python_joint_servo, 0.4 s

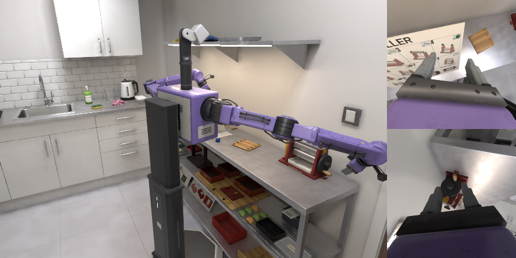R joints 79 77 76 27 124 105 -2, 447 -686 146, 50 53 -69, -85 15 -50, 47. L joints 106 86 88 121 75 78 -19, 498 293 294, 48 -32 -82, -56 -83 0, 72. Torso joints 824. Base. Camera -703 -1052 691, 57 75 -33, 79 -61 -2
right.servo_j([1.383, 1.341, 1.331, 0.480, 2.156, 1.835, -0.032])
right.gripper.move(0.047)
left.servo_j([1.858, 1.493, 1.535, 2.119, 1.307, 1.369, -0.340])
left.gripper.move(0.072)
torso.move(0.824)
base.move(0.000, 0.000, 0.000)

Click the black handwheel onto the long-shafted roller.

right.servo_j([1.382, 1.311, 1.317, 0.390, 2.131, 1.917, -0.096])
